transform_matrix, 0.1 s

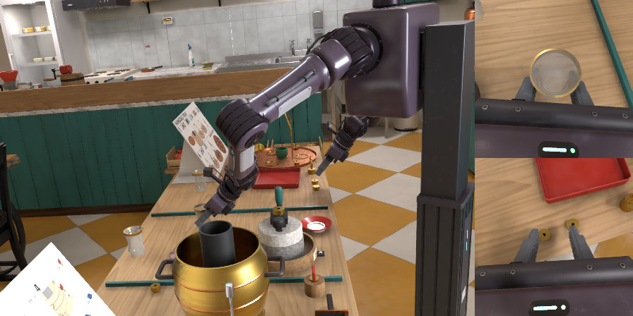R 362 -182 74, 59 18 -79, 29 -96 0, 44. L 532 291 47, 68 19 -71, 27 -96 0, 43. Base. Camera -385 1242 651, 59 -75 -30, -80 -59 -10
right matrix: 0.755 0.286 0.591 0.362 0.222 -0.958 0.180 -0.182 0.617 -0.005 -0.787 0.074; gripper: 0.044
left matrix: 0.679 0.268 0.683 0.532 0.190 -0.963 0.189 0.291 0.709 0.002 -0.706 0.047; gripper: 0.043
base: 0.000 0.000 0.000

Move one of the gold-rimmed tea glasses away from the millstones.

right matrix: 0.755 0.286 0.591 0.362 0.223 -0.958 0.179 -0.182 0.617 -0.004 -0.787 0.074
left matrix: 0.682 0.260 0.684 0.531 0.185 -0.966 0.183 0.290 0.708 0.002 -0.706 0.041; gripper: 0.072
